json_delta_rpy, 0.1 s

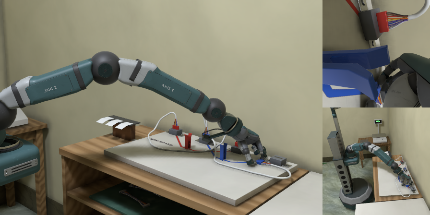R 595 -604 22, -9 -59 -80, 99 -15 0, 20, tips 17 22 107, 17 71 108, 6 44 65. Base. Camera -618 -1063 505, 80 56 -24, 58 -82 2

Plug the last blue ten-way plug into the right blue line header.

{"arm": {"position": {"x": -0.2, "y": -0.8, "z": -0.2}, "index": {"index_x": -1.0, "index_y": 0.5, "index_z": -0.4}}}
